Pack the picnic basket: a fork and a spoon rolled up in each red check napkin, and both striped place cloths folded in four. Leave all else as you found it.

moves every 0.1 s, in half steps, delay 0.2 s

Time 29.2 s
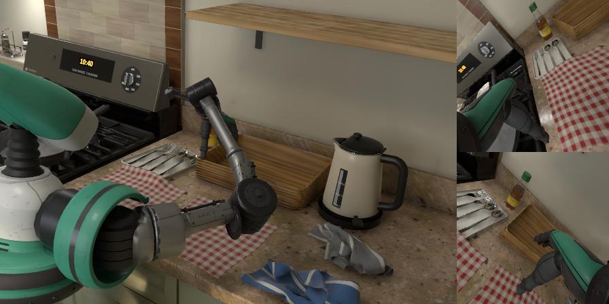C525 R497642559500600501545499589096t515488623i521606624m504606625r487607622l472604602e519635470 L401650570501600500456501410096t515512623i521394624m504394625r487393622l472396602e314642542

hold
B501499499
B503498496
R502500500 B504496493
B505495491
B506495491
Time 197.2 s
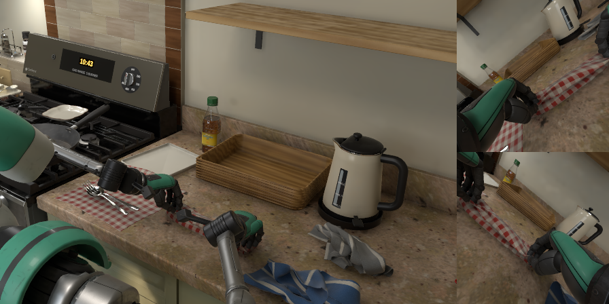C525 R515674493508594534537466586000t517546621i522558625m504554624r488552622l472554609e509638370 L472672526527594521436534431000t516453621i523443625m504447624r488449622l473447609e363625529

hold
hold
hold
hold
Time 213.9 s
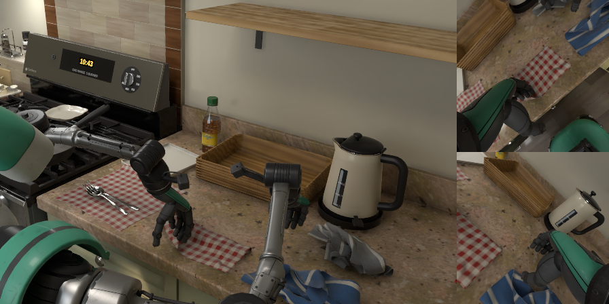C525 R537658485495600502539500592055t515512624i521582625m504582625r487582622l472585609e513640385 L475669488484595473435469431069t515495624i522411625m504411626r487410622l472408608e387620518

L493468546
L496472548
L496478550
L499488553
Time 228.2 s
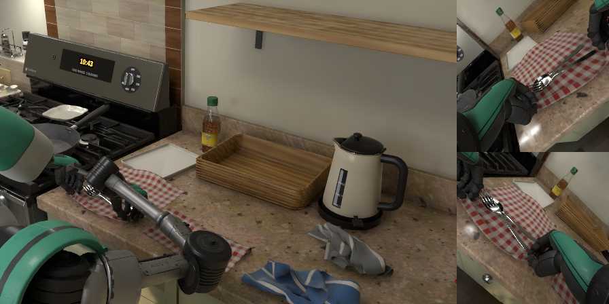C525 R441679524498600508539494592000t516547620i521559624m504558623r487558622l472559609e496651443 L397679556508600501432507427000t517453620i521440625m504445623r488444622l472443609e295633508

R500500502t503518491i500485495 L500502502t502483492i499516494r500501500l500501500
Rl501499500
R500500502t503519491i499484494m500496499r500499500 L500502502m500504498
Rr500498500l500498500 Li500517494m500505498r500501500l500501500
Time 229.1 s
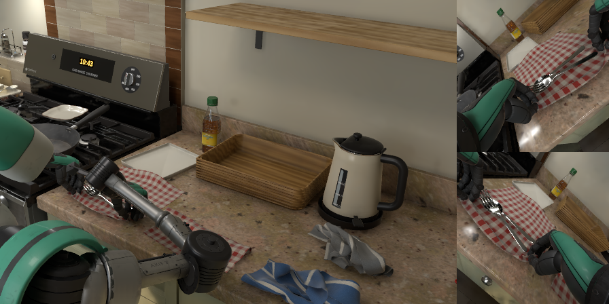C525 R441679525498600509539493592000t516549620i521559625m504557624r487554622l472556609e496651443 L397679556509600501432507427000t517452620i522441625m504446623r488447622l472445609e295633509

Li497517493l500501500
Lt501481490i497518493m501504498r500501500
hold
Rr500499500
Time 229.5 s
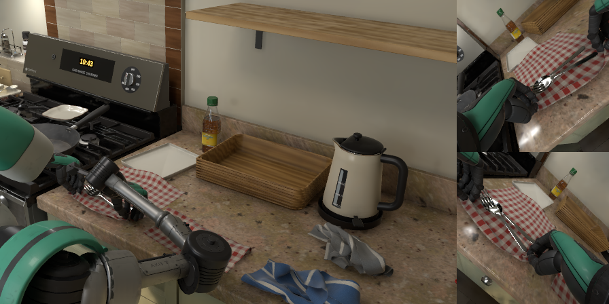C525 R441679525498600508539493592000t516549620i523559625m504556624r487554622l472555609e495651443 L397679556509600501432507427000t517452620i521441626m504447623r488448622l473446609e295633509

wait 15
Rt503517491
hold
hold
hold
hold
hold
hold
hold
hold
R502498500 L498500500
R500496500 L498498500
R500492502 L500492502
R498486502498500500500m501494497 L500486502498500502500m500505498
R500484500 L500482500
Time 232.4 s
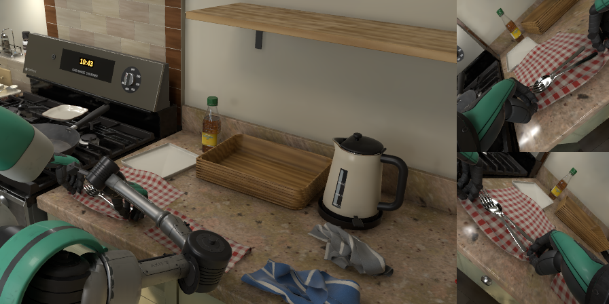C525 R441678525498600508539493592000t515550620i523558625m503557624r487553622l472555609e496651443 L397678556509600501432507427000t517452621i521441626m504447623r488448622l472446609e295633509

R500482500496500501500 L502482500498500502500
R500482500 L502482500498500502500l500501500
R500484502496500503500 L503482504496500503500
R501486504495500503500 L503484505496500503500
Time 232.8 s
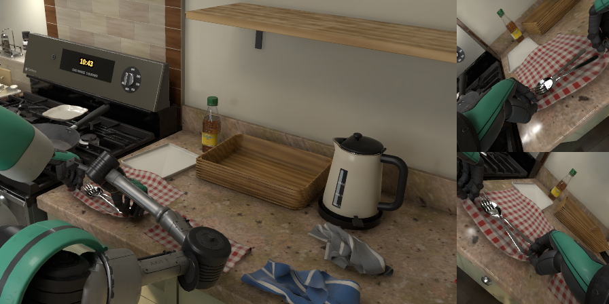C525 R441675525497600507539495592000t515550620i523558625m504557624r487553622l472555609e495650444 L397675556507600500432505427000t517452621i521441626m504447623r488448622l473446609e296633509

R504484507495500503500 L506484507497500505500
R506484509494500501500 L506486509495500505500
R506484511492500502500 L506486511493500506500
R506486511493500504500 L506486511493500506500
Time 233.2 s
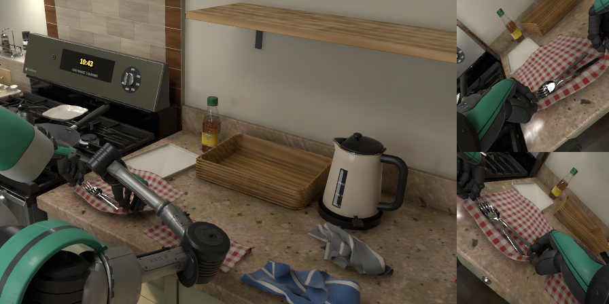C525 R441672526495600503539499592000t515550620i523558625m504557625r487553622l472555609e494648445 L398672557505600498432502427000t517452621i521441626m504447623r488448622l472447609e298632511

R506488511493500504500i497483494 L506486511495500505500e520488516
R508488511495500503500 L506488511495500505500
R509490513495500503500 L509490513495500505500
R509492514493500504500t504517491i498483493l500499500 L509494513495500505500
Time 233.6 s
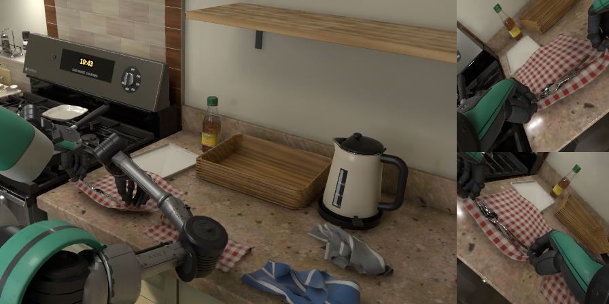C525 R442669528493600498539505592000t515550620i523558625m504557624r487553622l472555609e493646447 L399669559501600493432495427000t517452621i521441626m504447623r488448622l472447609e302631515

R507496515492500502500m501493497 L511496514495500505500
R509496514494500501500 L509496514495500505500
R509496514495500503500 L509496514495500505500
R509496514495500503500 L509496514495500505500
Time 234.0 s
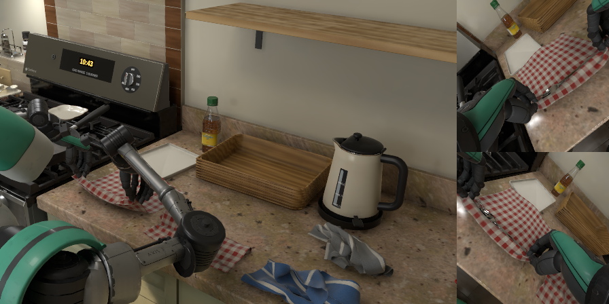C525 R444668531491599492539511591000t514550620i522558626m504557625r487553622l472555609e492644449 L401668562497599489432490427000t517452621i521441626m504447623r488448622l472447609e307630518

R509498514495500503500 L509498514495500505500
R508498511496500501500 L506498511
R505498505496500501500 L503498505498500502500
R500498502 L500498502
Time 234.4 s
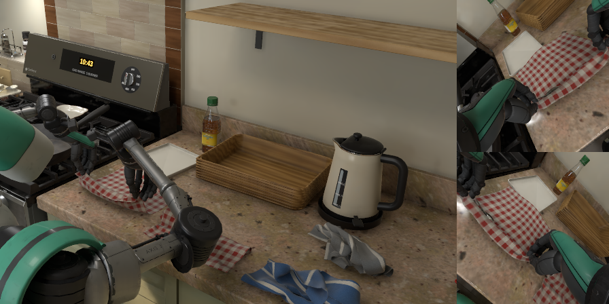C525 R446667534489599488539516591000t514550620i522558626m504557625r487553622l472554609e490643451 L402667565493599485432484428000t517452621i521441626m504447623r488448622l472447609e311629521

hold
Ri498482493
hold
Rr500499500
